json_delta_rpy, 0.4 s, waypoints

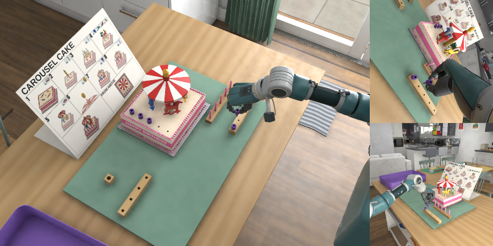R 476 -298 93, 7 -20 -98, 93 36 -1, 2, tips 15 35 124, 16 60 126, 6 44 65, -9 41 58, -21 40 52. Base. Camera 225 450 1143, 29 -48 -82, -86 -52 0

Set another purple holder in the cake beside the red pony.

{"arm": {"position": {"x": 60.0, "y": 56.6, "z": 40.5}, "rotation": {"roll": 0.0, "pitch": 0.1, "yaw": 12.1}, "grip": 0.00, "thumb": {"thumb_x": 1.8, "thumb_y": 11.9, "thumb_z": -4.1}, "index": {"index_x": 1.7, "index_y": -11.9, "index_z": -3.8}, "middle": {"middle_x": -0.1, "middle_y": 0.5, "middle_z": -0.9}, "ring": {"ring_x": -0.1, "ring_y": 0.2, "ring_z": -0.1}, "little": {"little_x": -0.2, "little_y": 1.7, "little_z": -1.5}}, "base": {"forward": -0.1, "left": 0.0, "turn_left": 0.0}}
